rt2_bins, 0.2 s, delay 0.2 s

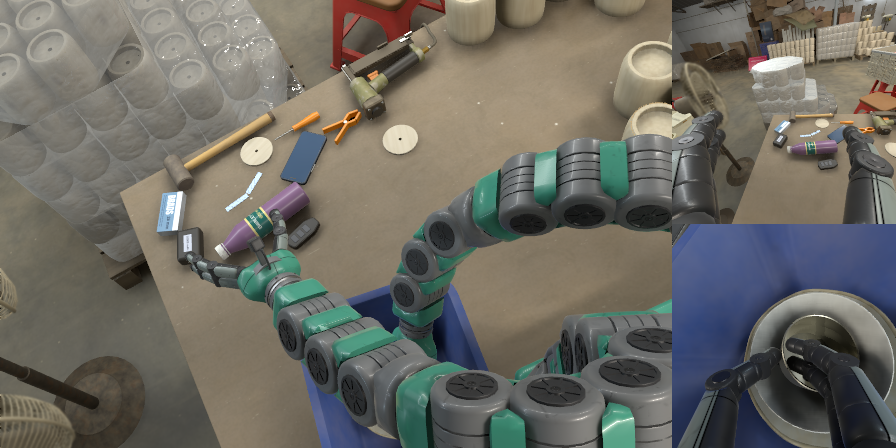R 204 464 90, -48 39 -79, 83 49 -26, 4, tips 0 -11 145, 12 10 146, -12 10 147. L 444 612 455, 91 30 -29, 25 -95 -20, 126, tips 0 75 145, 12 -74 147, -12 -74 147. Camera -109 469 1332, 50 -1 -87, -36 -91 -20

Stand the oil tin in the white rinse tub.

0 128 128 128 128 128 128 232 128 126 128 128 130 128 128 130 128 128 128 128 128 128 128 0 128 128 128 128 128 128 128 128 128
